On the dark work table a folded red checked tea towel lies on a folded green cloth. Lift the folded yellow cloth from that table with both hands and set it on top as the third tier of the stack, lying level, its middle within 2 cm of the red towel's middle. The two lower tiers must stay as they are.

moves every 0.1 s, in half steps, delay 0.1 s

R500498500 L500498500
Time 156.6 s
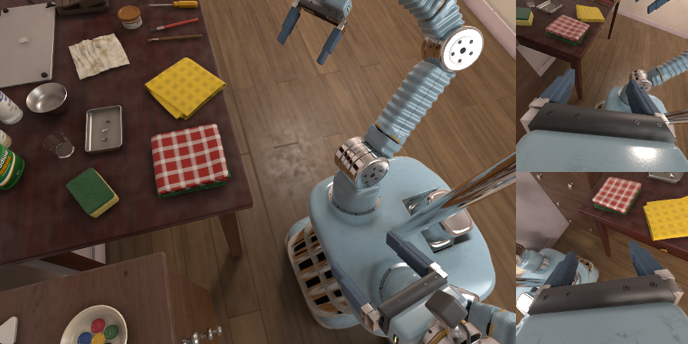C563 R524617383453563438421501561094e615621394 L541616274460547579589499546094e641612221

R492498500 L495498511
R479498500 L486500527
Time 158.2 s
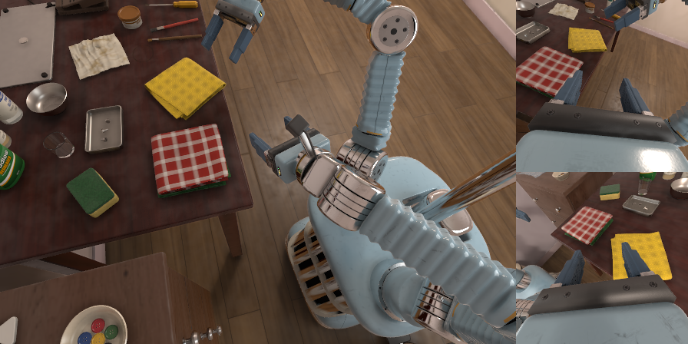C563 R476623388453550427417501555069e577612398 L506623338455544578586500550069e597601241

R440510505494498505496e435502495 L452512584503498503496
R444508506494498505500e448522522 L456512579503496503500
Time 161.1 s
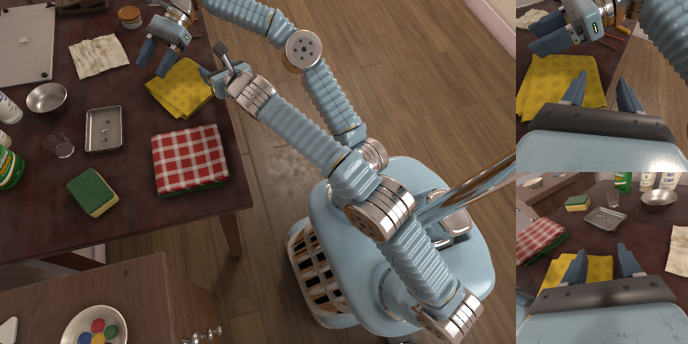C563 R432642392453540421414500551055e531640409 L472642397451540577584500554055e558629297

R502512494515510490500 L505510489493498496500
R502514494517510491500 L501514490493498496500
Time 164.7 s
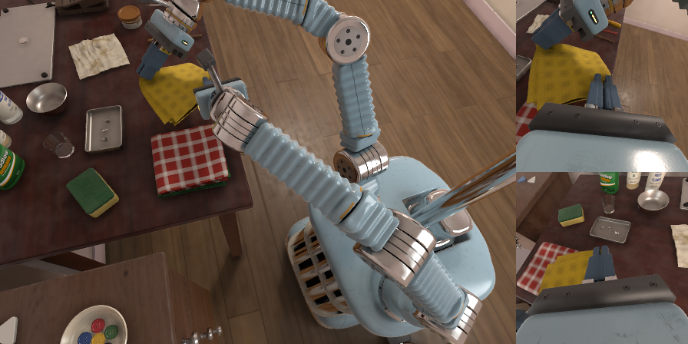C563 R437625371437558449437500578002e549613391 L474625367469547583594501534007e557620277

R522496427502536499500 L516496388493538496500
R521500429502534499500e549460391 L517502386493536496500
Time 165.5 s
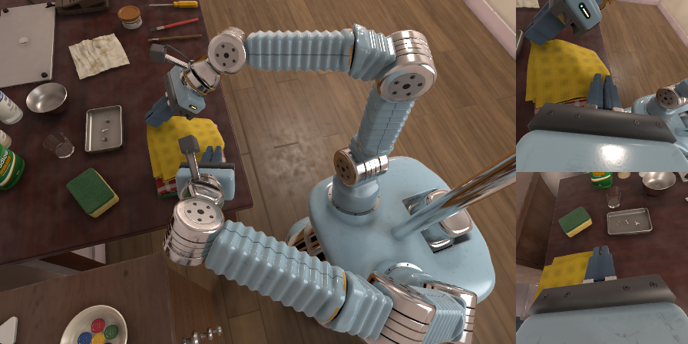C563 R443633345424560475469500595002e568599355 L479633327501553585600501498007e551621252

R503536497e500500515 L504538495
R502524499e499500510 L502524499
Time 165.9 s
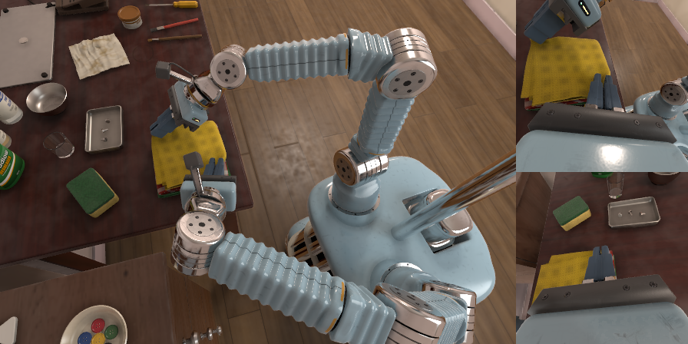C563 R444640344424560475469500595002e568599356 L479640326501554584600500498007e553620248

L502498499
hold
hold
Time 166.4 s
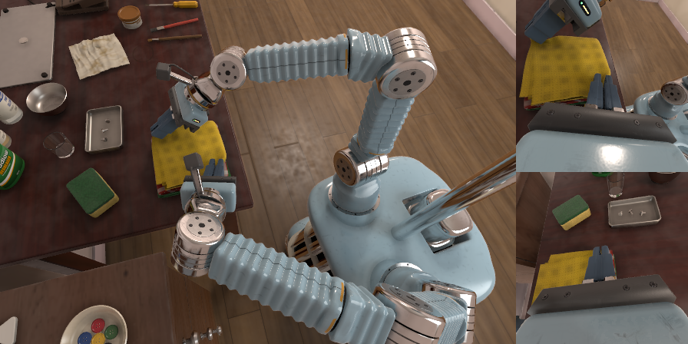C563 R444641344424560475469500595002e568599356 L479641325501554584600500498007e553620248

R497492503 L507492496
R494490505501500502540 L510490495500500500525
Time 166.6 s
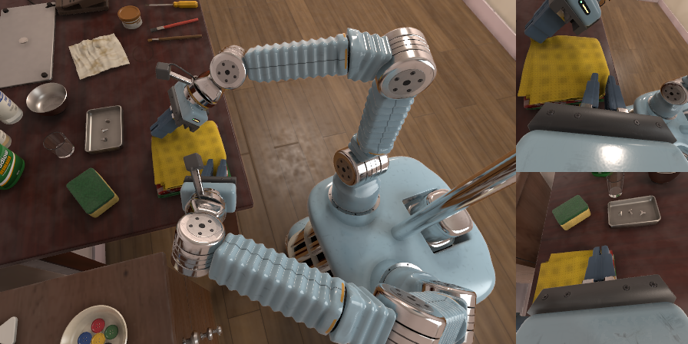C563 R443640345424561475469500595002e568599357 L480640325501554584600500498023e553620248

R496480505501502502540 L511482491
R500468506500500500540 L510470486500500500518
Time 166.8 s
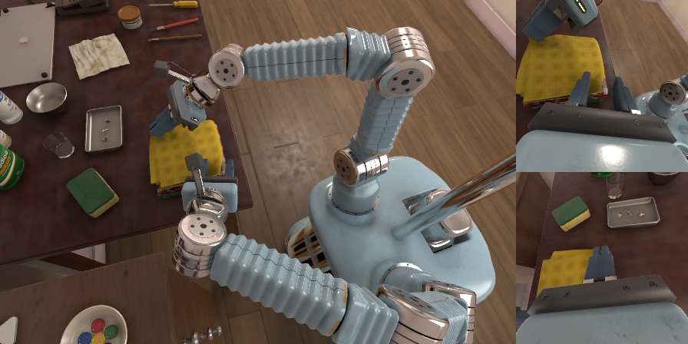C563 R443640345424560475469500595002e567599357 L480640325501554584600500498048e554619247

R512450510500500500540 L511450476
R521436514500500500540 L513436464500500500522
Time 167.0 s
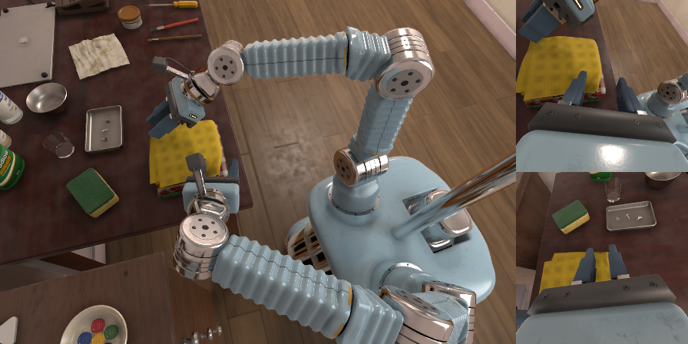C563 R442637346424560475469500595034e567599356 L481637323501554584600500498062e555619247

R535428517500500500537e522498488 L513430450
R542432521500500500532e528498490 L511434441500500500514
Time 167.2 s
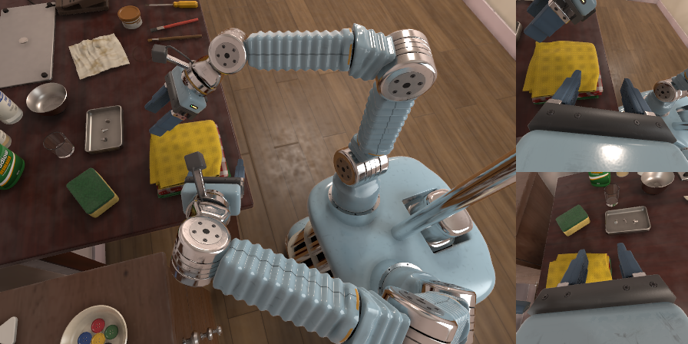C563 R444631347424560475469500595062e569599355 L482631320501554584600500498080e556618247

R542446521e528500490 L509446442
R537462517e522500490 L508462452
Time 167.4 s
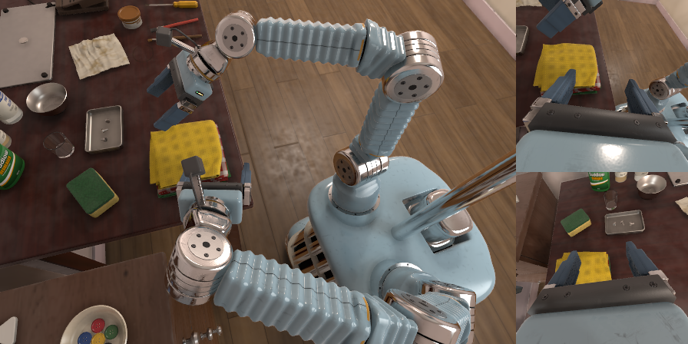C563 R448624350424560475469500595091e572599353 L483624314501554584600500499094e556618245

R522478509e512500495 L504480472
hold
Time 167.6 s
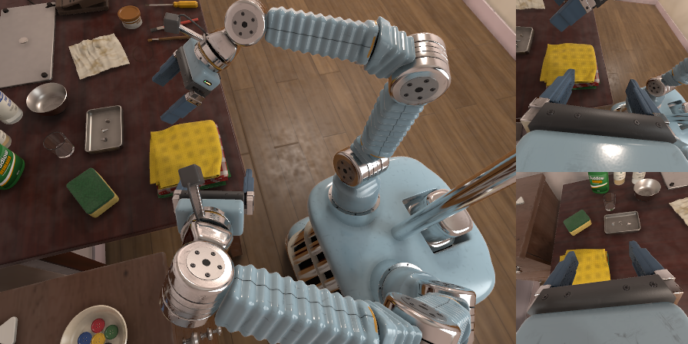C563 R452620352424560475469500595094e574599352 L484620309501554584600500499094e556618244

hold
hold
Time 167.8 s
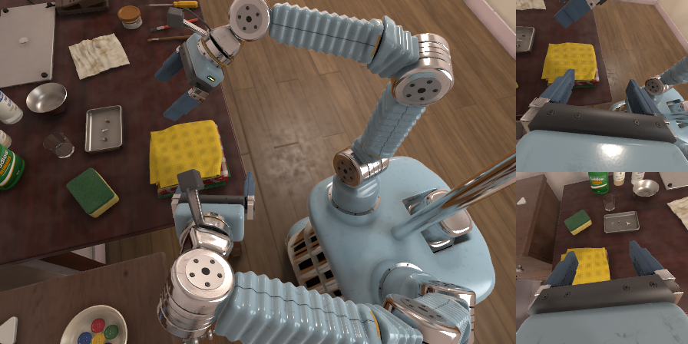C563 R453619352424560475469500595094e575599352 L484619307501554584600500498094e556618244

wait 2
R502498501
L502496501
hold
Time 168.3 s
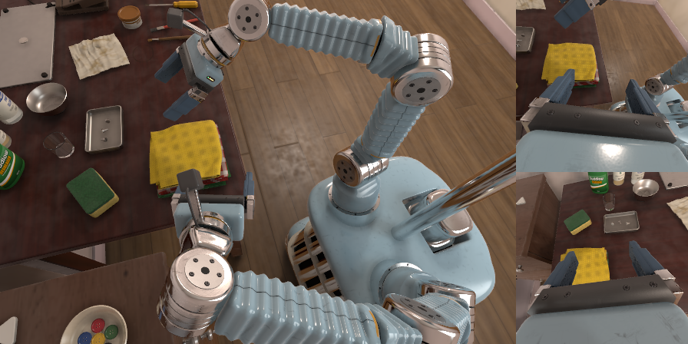C563 R453619352424560475469500595094e575599352 L484619307501554584600500498094e556618244

R502498499
hold
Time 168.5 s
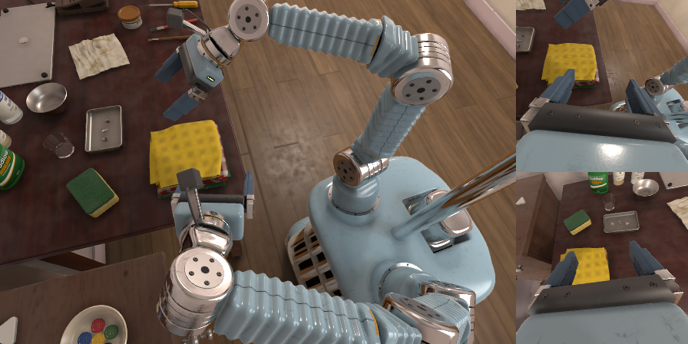C563 R453619352424560475469500595094e575599352 L484619308501554584600500498094e556619244

hold
hold
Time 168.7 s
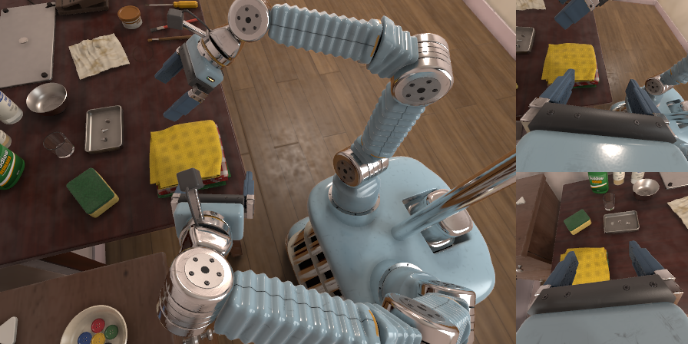C563 R453619352424560475469500595094e575599352 L484619308501554584600500498094e556619244

hold
hold
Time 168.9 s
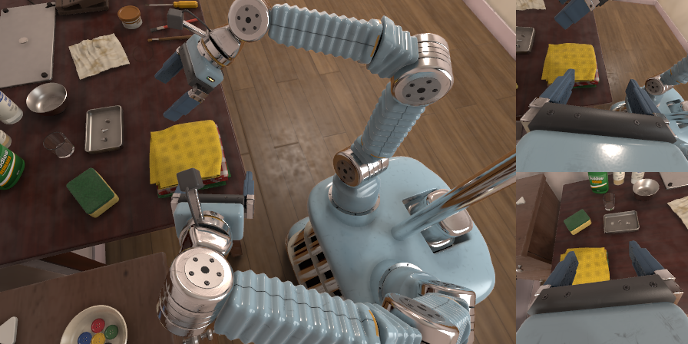C563 R453619352424560475469500595094e575599352 L484619308501554584600500498094e556619244

hold
hold
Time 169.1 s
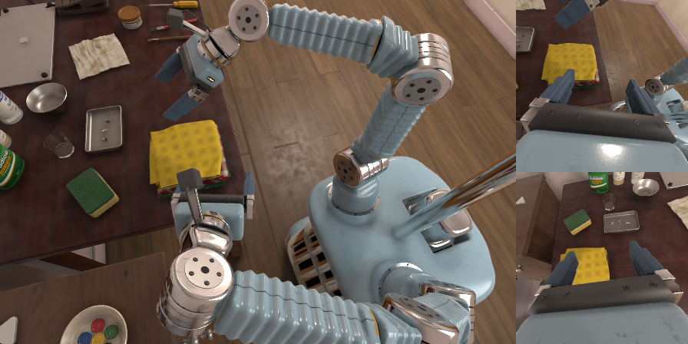C563 R453619352424560475469500595094e575599352 L484619308501554584600500498094e556619244

hold
hold
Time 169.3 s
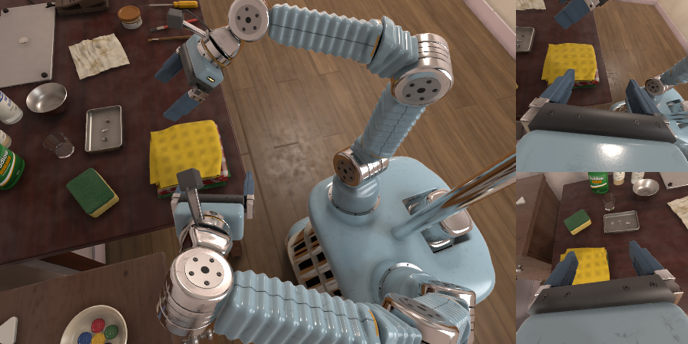C563 R453619352424560475469500595094e575599352 L484619308501554584600500498094e556619244

done
